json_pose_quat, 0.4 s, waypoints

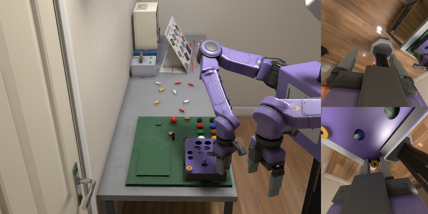R 372 -96 73, 0 0 -100, -90 -44 0, 32. L 439 242 307, 0 0 -100, 0 -100 0, 94. Base. Camera 939 897 982, -27 -83 -49, -95 32 -2
{"right": {"position": [0.372, -0.096, 0.073], "rotation": [0.000, 0.848, -0.530, 0.000], "gripper": 0.032}, "left": {"position": [0.439, 0.242, 0.307], "rotation": [0.000, -1.000, 0.000, 0.000], "gripper": 0.094}, "base": [0.000, 0.000, 0.000]}

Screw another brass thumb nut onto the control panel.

{"right": {"position": [0.372, -0.096, 0.076], "rotation": [0.001, 0.847, -0.531, 0.000], "gripper": 0.037}}
